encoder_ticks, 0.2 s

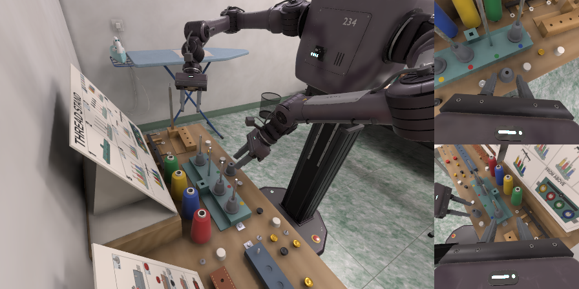R joints 64 71 -71 109 -50 9 64, 513 -189 197, 31 59 -74, 89 -46 0, 43. L joints 83 25 -122 117 -33 -50 132, 409 -10 58, 51 -28 -81, -49 -87 -1, 43. Torso joints 773. Base. Camera 766 429 539, -42 -69 -60, -88 48 7
2778,2858,1237,3294,1484,2154,2773,43,2987,2332,662,3378,1675,1478,3547,43,773,0,0,2048

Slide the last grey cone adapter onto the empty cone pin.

2778,2858,1237,3294,1484,2154,2773,43,2972,2316,647,3335,1724,1494,3511,43,773,0,0,2048
